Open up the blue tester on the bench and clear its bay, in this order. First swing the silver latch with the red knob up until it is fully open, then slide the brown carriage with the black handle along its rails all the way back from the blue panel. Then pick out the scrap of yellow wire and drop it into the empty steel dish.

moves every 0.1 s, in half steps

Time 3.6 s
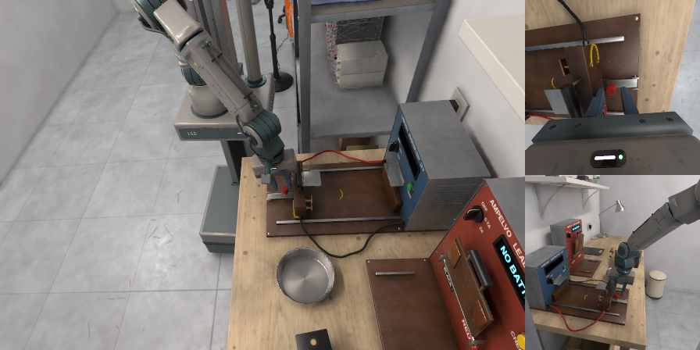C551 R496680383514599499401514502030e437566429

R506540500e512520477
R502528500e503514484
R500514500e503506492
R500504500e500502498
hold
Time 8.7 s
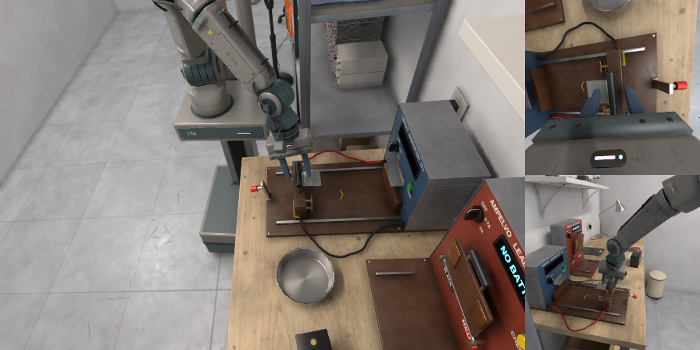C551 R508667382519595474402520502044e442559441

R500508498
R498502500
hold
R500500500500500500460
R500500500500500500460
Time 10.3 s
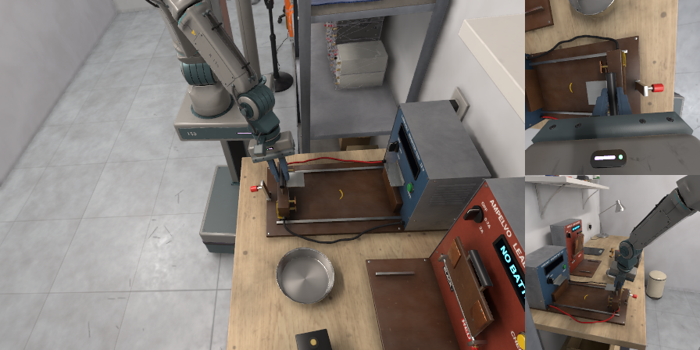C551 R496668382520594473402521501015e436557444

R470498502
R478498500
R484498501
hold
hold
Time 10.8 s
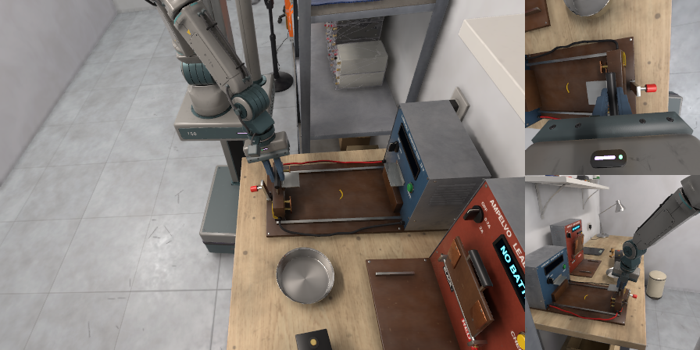C551 R493668382520594473402521501015e434556445

R484498501500500502521
hold
R494498502500500502500
hold
R508486503
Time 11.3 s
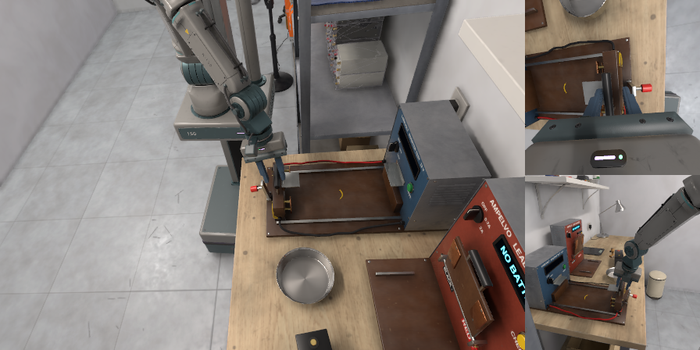C551 R491668382519595474402520502036e434556446

R512462505502500502500
R534446505504500502500e501494512
R564446503508500505500e515504493
R587462497510500507500e533518468
R603484496511502509500e550532446
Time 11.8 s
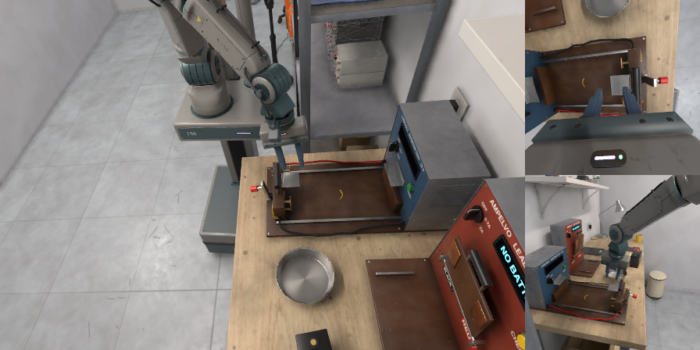C551 R507656383515597479401516503036e437556445

R607508494511502509500
R603528494511502509500
R595546495513502509500
R587564497513500509500
R570576497511500509500
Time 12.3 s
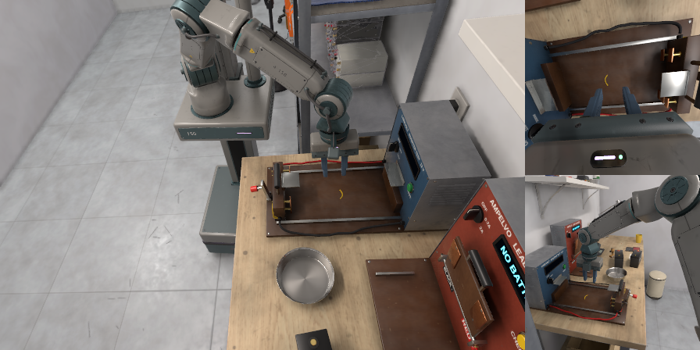C551 R533667382506599492400506506036e458572427

R550578500511502509500
R528566502510502507500e541558465
R512548503508500505500
R504526502504500502500
hold
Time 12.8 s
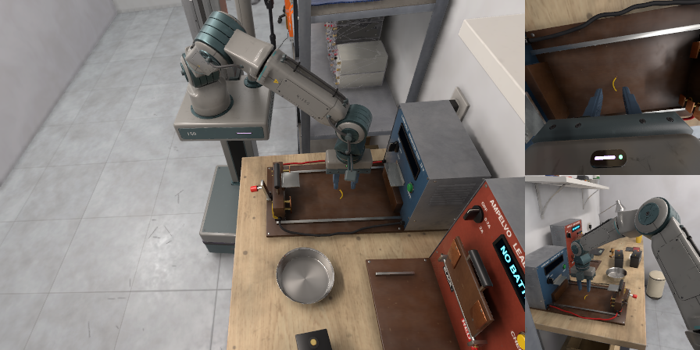C551 R539681382500600499400500507036e468586419

R500502500500500500500
hold
hold
hold
R496522502502502500494
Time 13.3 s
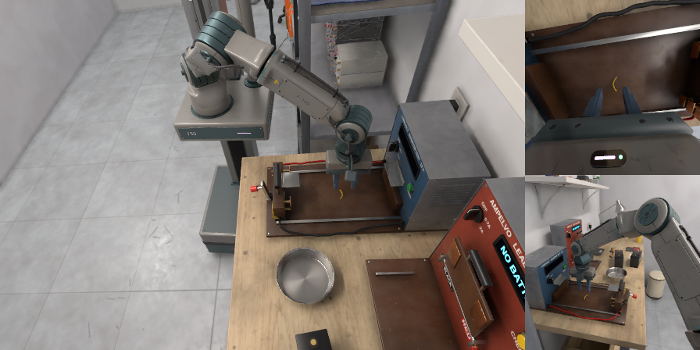C551 R539681382501600499400501507036e468586419

R496544502502504500500
R498546502
R500536502500502498500
R498524502
R498514500
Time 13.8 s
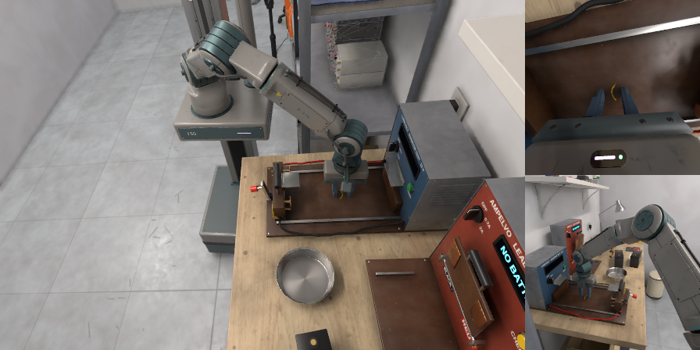C551 R539691382501600500400501510030e470590417

hold
R500504500500500500470
hold
hold
hold
R500500500
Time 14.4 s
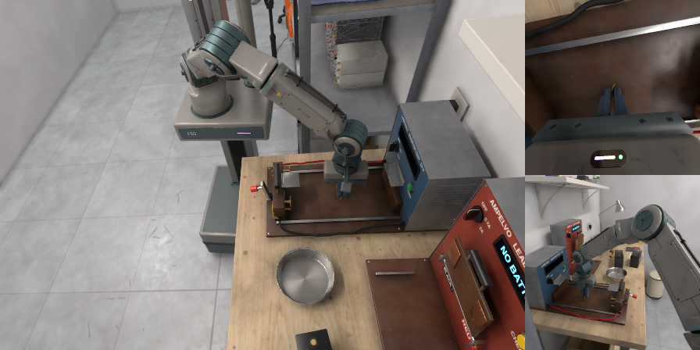C551 R539691382501600500400501510006e470590417

R500488500
R500472500
R500450500
R500438500
R500444498
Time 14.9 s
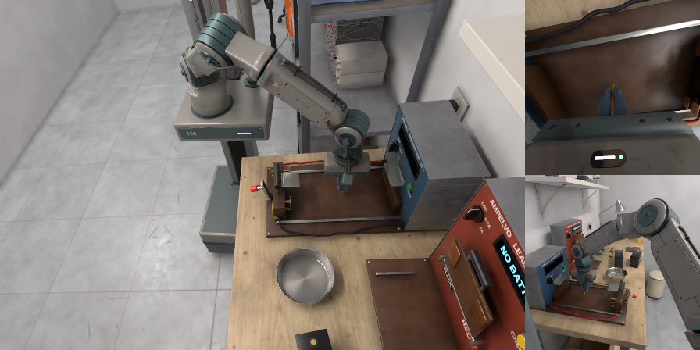C551 R539682382501600500400501510006e468586419

R500458498e490488503
R500478500
hold
hold
hold
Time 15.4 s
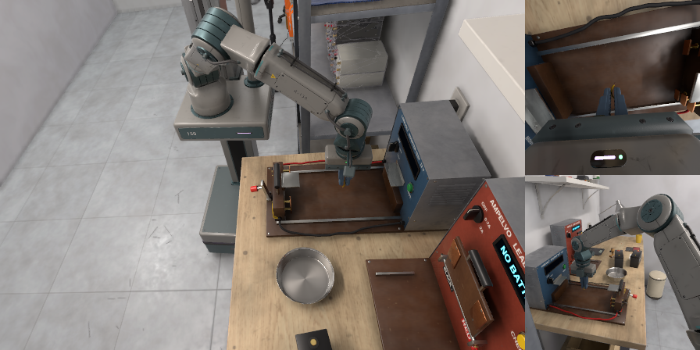C551 R539676382501600500400501509006e467584420

R489488481496500498500
R479474460490500495500
R467468437485500493500
R460470421479500492500
R455474410475500490500
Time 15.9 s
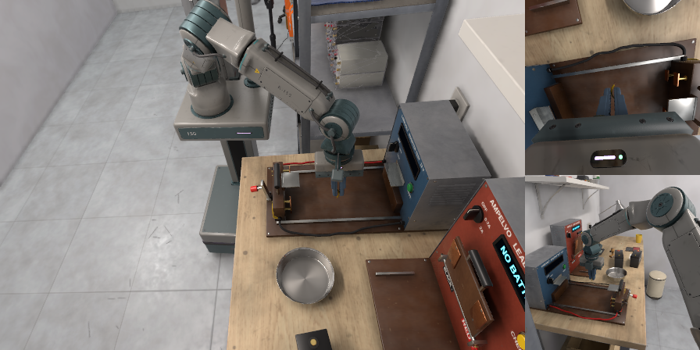C551 R531669367506599486401508509006e461580420

R451480406473500488500
R449486402473500488500e460492493
R449494404475500490500e465502487
R451504406481502492500e469512480
R451512408486502495500
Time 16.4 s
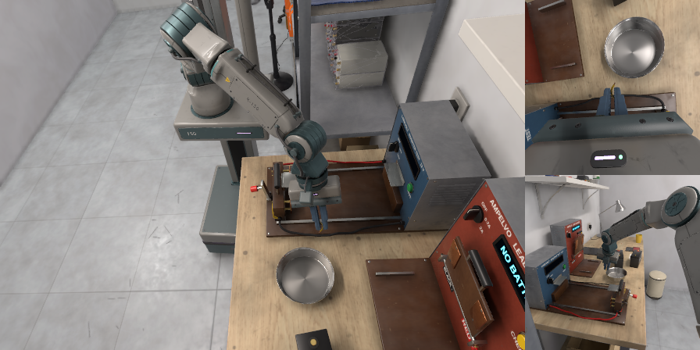C551 R517667341515593466402518507006e451579418

R451526412
R452540418
R461554431
R470562448
R480560468
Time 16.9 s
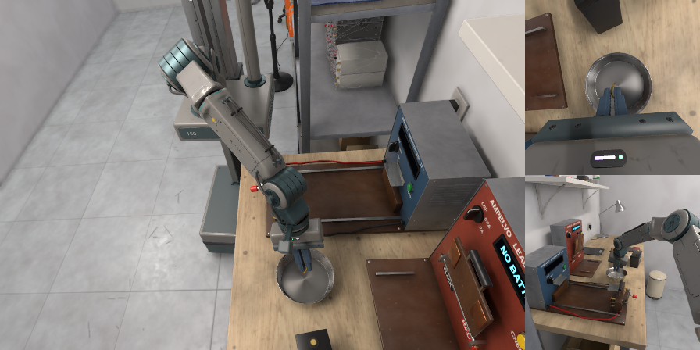C551 R507681322515592464402519507006e447593407

R489552485
R496538494
R498524498
R498512500
hold
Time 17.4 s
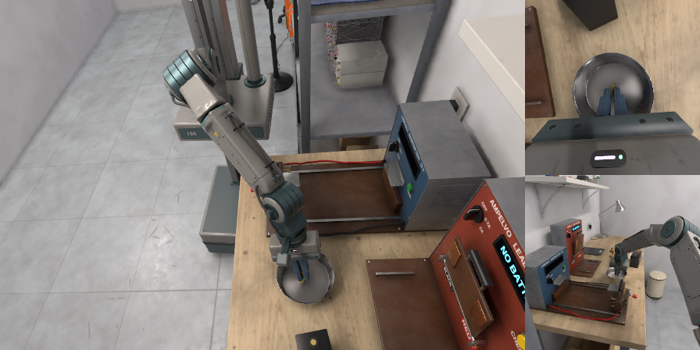C551 R506688320515592464402519507006e448598404

hold
hold
R500498500500498498520
hold
R498500500500500500500
hold
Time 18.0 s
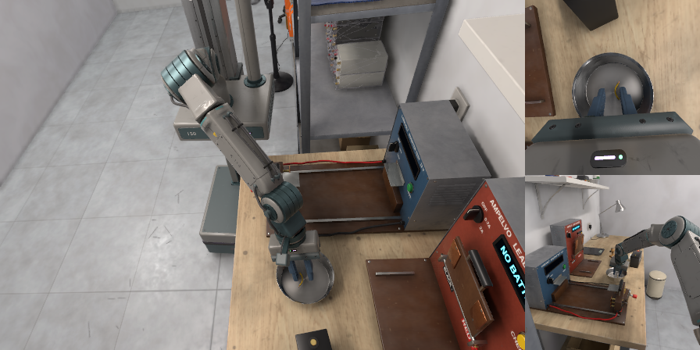C551 R506688320516592464402519506026e447598404

R500486502
R498462506
R495434512
R493410515e478452526
R493406517e478454526
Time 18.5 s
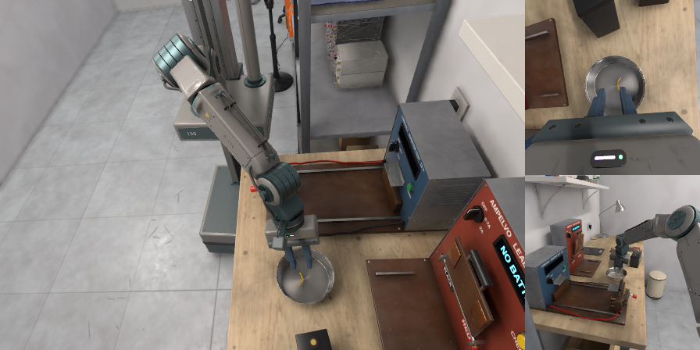C551 R505672323516592464402519506026e445590408

R491420513
R495446508
R500476504
hold
hold
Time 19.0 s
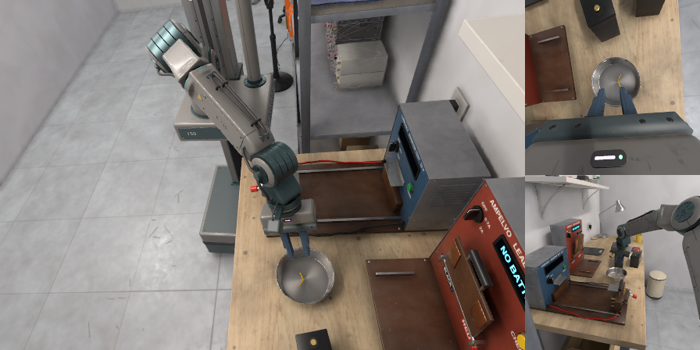C551 R504663325516592464402519506026e443584412

hold
hold
hold
hold
hold
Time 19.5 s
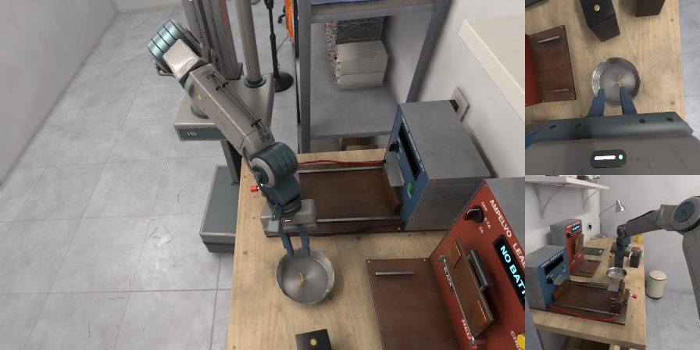C551 R504663325516592464402519506026e443584412

done
